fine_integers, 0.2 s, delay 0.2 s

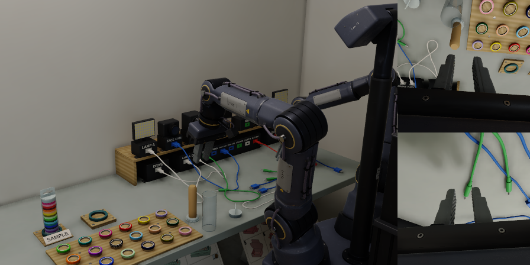R 506 -230 863, 22 26 -94, -77 64 -1, 22. L 338 290 1047, 31 -1 -95, 1 100 0, 25. Base. Camera -702 1105 1593, 74 -58 -34, -61 -79 0
50615,-22973,86299,-12065,25518,2019,2211,33763,28956,104725,79,28306,-73,2482,0,0,0

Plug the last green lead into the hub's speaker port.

45806,-17291,85670,-13873,21965,4271,2211,33761,28947,104736,77,28294,-82,2482,3,5,3
